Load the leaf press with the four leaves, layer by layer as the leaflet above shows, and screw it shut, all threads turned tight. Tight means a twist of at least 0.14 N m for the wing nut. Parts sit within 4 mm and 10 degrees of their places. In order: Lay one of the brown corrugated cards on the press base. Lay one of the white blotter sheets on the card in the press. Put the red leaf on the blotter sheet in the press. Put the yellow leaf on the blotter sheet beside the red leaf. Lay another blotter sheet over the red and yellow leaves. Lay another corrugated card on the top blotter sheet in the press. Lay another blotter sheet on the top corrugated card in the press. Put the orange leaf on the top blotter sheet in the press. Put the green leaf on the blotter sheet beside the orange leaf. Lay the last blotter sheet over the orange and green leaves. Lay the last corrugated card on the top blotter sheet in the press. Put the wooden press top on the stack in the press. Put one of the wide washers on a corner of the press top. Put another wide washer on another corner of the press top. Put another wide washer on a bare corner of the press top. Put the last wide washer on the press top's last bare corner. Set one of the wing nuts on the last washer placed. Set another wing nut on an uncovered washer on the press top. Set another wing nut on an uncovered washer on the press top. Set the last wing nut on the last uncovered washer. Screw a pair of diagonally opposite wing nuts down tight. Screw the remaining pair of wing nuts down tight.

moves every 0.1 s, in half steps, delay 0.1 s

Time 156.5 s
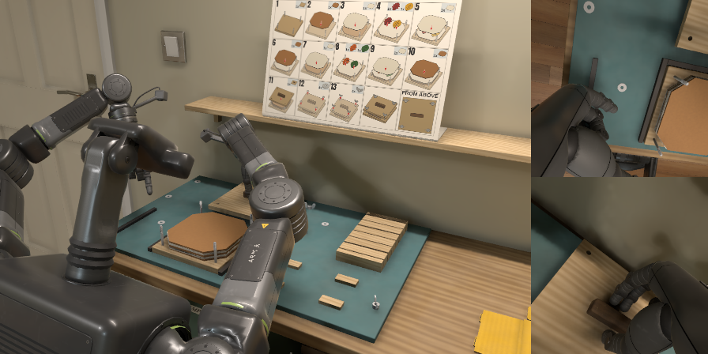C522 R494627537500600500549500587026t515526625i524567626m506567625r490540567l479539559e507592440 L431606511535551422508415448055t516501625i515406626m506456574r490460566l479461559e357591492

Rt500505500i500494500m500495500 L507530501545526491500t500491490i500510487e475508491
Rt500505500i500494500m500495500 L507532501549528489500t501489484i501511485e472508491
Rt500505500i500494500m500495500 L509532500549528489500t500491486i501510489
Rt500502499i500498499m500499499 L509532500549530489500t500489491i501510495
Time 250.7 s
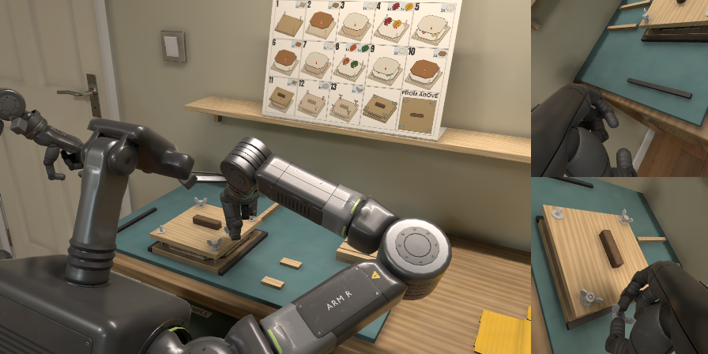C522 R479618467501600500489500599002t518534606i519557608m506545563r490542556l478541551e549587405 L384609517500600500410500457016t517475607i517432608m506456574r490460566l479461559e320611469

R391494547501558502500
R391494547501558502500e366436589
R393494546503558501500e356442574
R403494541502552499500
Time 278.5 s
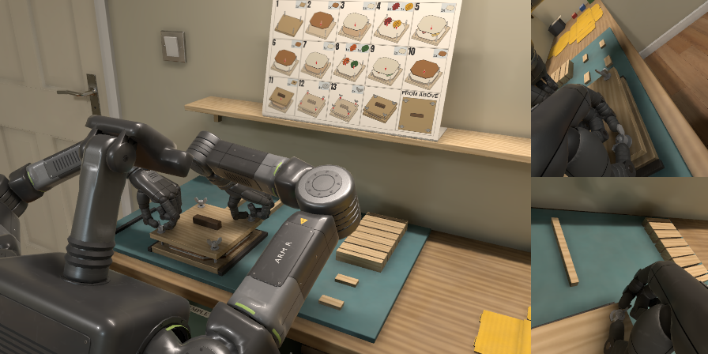C522 R492626496495598517600504506006t518531606i518562608m507543575r490540566l479539560e521577427 L444625484511599491426514566007t518469607i518438607m506456574r490460566l479461559e355613496

R499490498498554508500e453488518 L503494496506552494500
R501488497502460495500e523496485 L501492497496460505500
R503480496505400484500e566488454 L496482497490398510500
R503470496505382481500e577488441 L498472497488382511500i500500501
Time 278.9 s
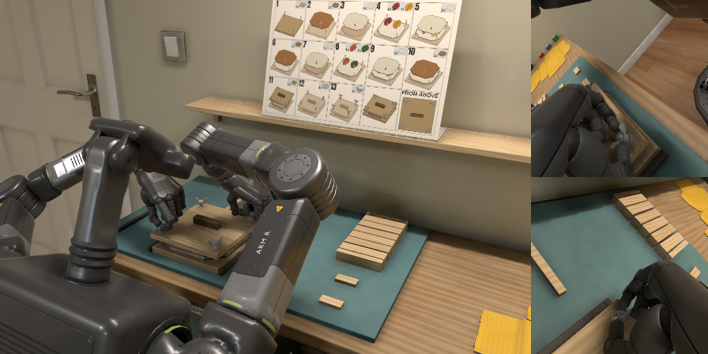C522 R492624497496598517599502514006t519532606i518562608m507543575r490540566l479539560e521573424 L444624484510599491421513559007t517469607i518438607m506456574r490460566l479461559e353612495

R503474496505386481500t499500500e580502439 L499474498489384509500
R504480500506390483500e580516441 L500480500489390509500
R503486501505396484500t499499500e575530449 L499484498489396509500
R502490499505396484500e572542453 L498490497489396509500
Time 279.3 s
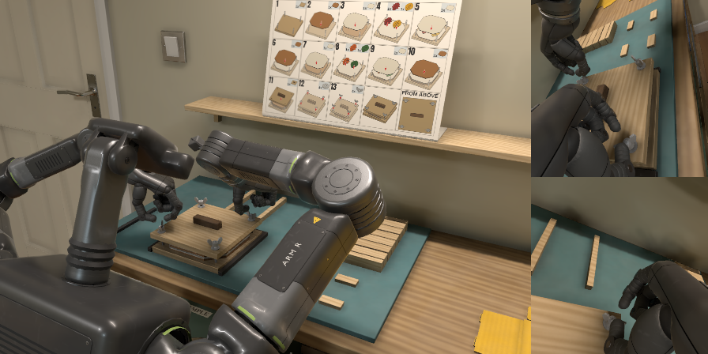C522 R493619497495599516558489581006t518532606i518562608m507543575r490540566l479539560e537575412 L443620484510599491402508483007t517468606i518438608m506456574r490460566l479461559e343605489

R500496500505398484500e563552462 L498496497489398509500
R500498500507402484500 L498496497491400508500
R501500502506406485500 L500498496491404508500
R503498501506408485500e528552493 L500498496491408508500e561436511
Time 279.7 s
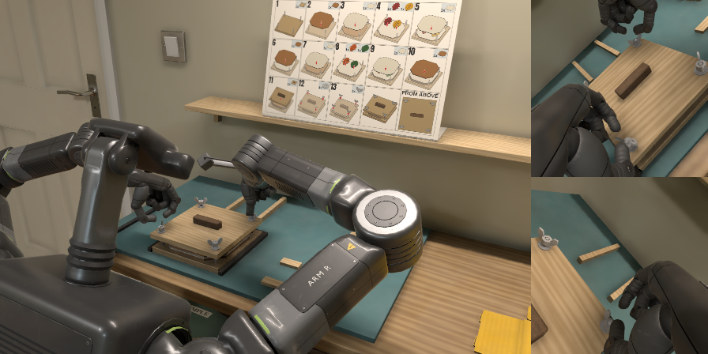C522 R493619497496599516490483598006t518532606i518562608m507543575r490540566l479539560e548586405 L443619484511599491437500422007t517468606i518438608m506456574r490460566l479461559e349595490

R500496500504412486500 L500498496489410509500
R499496498506410485500e506580536 L500496496489410509500
R498498501505406484500e490608563 L500498496489406509500
R501502502505400484500e467600580 L501500497489400509500e582428486
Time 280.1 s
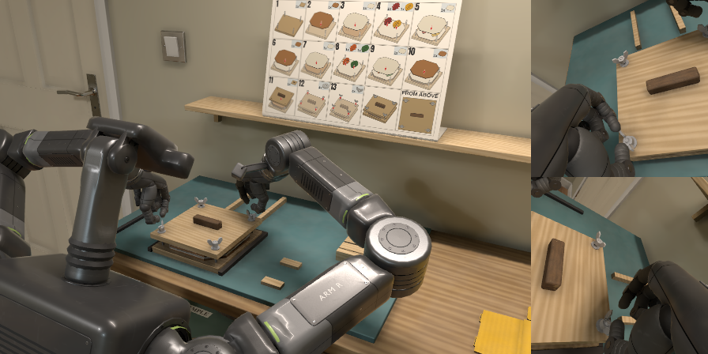C522 R493619498496599517431485571006t518532606i518562608m507543575r490540566l479539560e550601411 L443619483511599491498491400007t517468606i518438608m506456574r490460566l479461559e364582491

R497506499505394481500 L500504496487392510500e581428477
R495512496507386480500 L499510494488386511500e577430470
R494516497506408485500 L499518494492408509500e563454478
R496528497502452492500 L501526497496452505500
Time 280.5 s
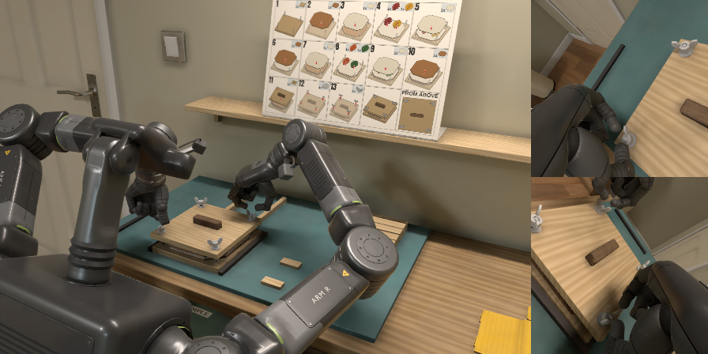C522 R492621498495598517400494505006t518532606i518562608m507543575r490540566l479539560e538608426 L443622483510599492566487426007t517468606i518438608m506456574r490460566l479461559e379568486

R500524500 L499524498
R502512499 L499514498
hold
hold
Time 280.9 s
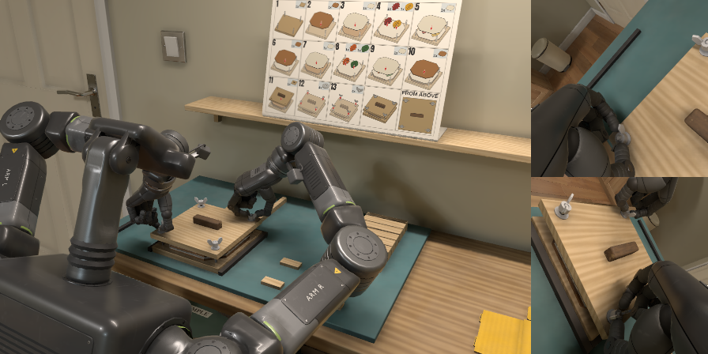C522 R492625498495598517400495499006t518532606i518562608m507543575r490540566l479539560e538609426 L443625483511599491571486431007t517469606i518438608m506456574r490460566l479461559e380569487

R499498498500500500500
R499498498500526504500 L501498497503526496500
R502498499497572511500 L502498499508572493500
R505498497495602516500 L499498498511602491500e428534511
